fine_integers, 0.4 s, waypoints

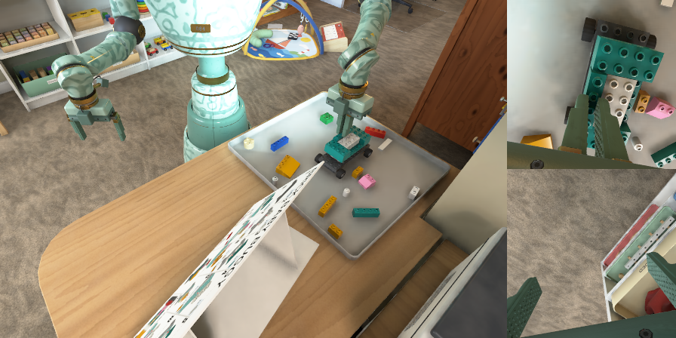R 372 -294 819, 0 0 -100, 0 100 0, 110. L 396 416 880, 5 5 -100, 74 67 7, 9. Base. Camera 1057 169 1440, -67 0 -74, -2 100 1
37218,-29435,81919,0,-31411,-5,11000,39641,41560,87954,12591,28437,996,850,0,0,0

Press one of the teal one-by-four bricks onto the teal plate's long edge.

37206,-29424,81927,-1,-31415,-8,11000,39740,41684,87680,12587,28432,999,0,-1,3,1
